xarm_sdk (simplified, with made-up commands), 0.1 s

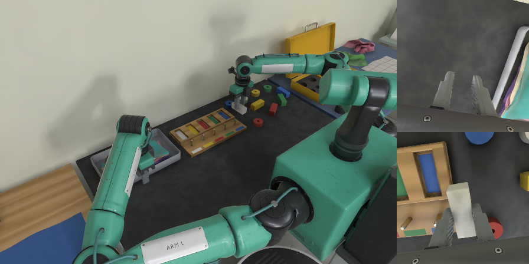R 639 -205 934, 0 1 -100, 4 -100 -1, 27. L 459 400 1016, 1 0 -100, 100 0 1, 26. Base. Camera -149 629 1748, 60 -45 -65, -60 -80 0
right.set_servo_cartesian([639.0, -205.1, 934.5, -179.6, -0.1, 2.2])
right.set_gripper_position(212)
left.set_servo_cartesian([459.4, 399.6, 1015.6, 179.5, 0.2, 89.7])
left.set_gripper_position(202)
base.move(0.0, 0.0, 0.0)

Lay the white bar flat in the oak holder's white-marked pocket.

right.set_servo_cartesian([643.9, -176.4, 944.5, -179.6, -0.1, 2.0])
right.set_gripper_position(167)
left.set_servo_cartesian([459.4, 399.6, 1015.2, 179.5, 0.2, 89.7])
